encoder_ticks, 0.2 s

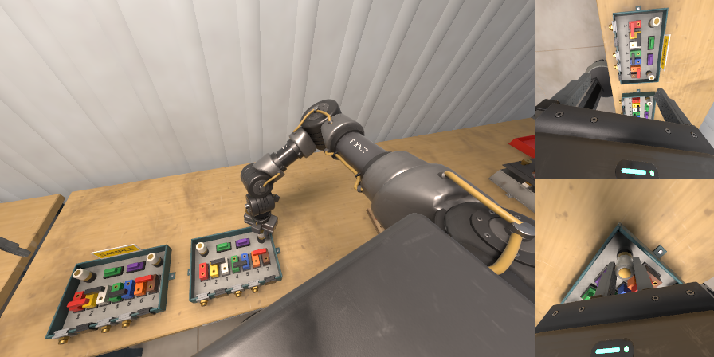R joints 81 21 -121 108 -59 -18 -134, 413 -171 74, 1 0 -100, -79 -62 -1, 29. L joints 132 52 -128 124 -74 19 -147, 427 371 374, 0 0 -100, 84 -54 0, 110. Torso joints 914. Base. Head -28 49. Camera 114 -36 758, 58 -31 -75, -48 -88 0
2971,2291,669,3279,1376,1838,524,29,3551,2639,594,3454,1205,2262,377,110,914,0,0,2048,1724,2603

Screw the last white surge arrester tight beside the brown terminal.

2945,2297,689,3261,1368,1830,690,0,3551,2636,595,3449,1204,2266,375,110,913,0,0,2048,1724,2603
